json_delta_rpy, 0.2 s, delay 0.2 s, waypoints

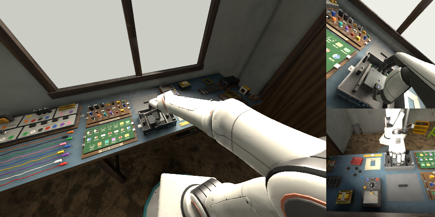R 485 248 44, 4 2 -100, 91 42 5, 67, tips 21 22 176, 34 110 178, 9 110 178, -14 60 80, -31 59 73. Base. Head 4 45. Camera 21 163 606, 70 5 -71, 8 -100 0

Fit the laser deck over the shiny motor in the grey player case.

{"arm": {"position": {"x": -0.4, "y": 0.1, "z": -4.3}, "rotation": {"roll": -0.6, "pitch": 0.5, "yaw": 0.0}, "grip": 0.39, "thumb": {"thumb_x": 0.8, "thumb_y": 15.0, "thumb_z": -1.9}, "index": {"index_x": -0.7, "index_y": -8.4, "index_z": -0.9}, "middle": {"middle_x": -0.2, "middle_y": -6.6, "middle_z": -1.8}, "ring": {"ring_x": -0.2, "ring_y": 0.3, "ring_z": -0.4}, "little": {"little_x": 1.0, "little_y": -1.0, "little_z": 0.6}}, "base": {"forward": 0.3, "left": 0.0, "turn_left": 0.0}, "head": {"pan": 1.0, "tilt": -0.1}}
